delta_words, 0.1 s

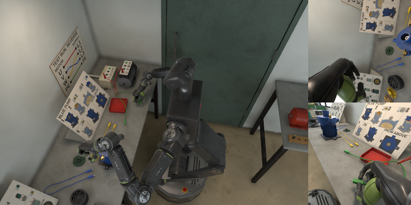R -148 1391 1054, 15 87 -47, -95 0 -31, 1, tips 18 36 106, 21 58 107, 7 45 63, -10 43 56, -22 42 51. L -360 1049 460, -38 82 -43, 75 0 -66, 8, tips 17 -30 106, 18 -64 108, 6 -43 75, -10 -40 66, -21 -39 60. Base. Camera 2220, -2 80 61, 100 3 0

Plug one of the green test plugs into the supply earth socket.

R right 7 down 14 away 7 ccw 2 close 1t500507497i499492495m500500500r499500500l500500500 L right 0 close 1t500500500i500500500m500500500r500499500l499500499 B500500500
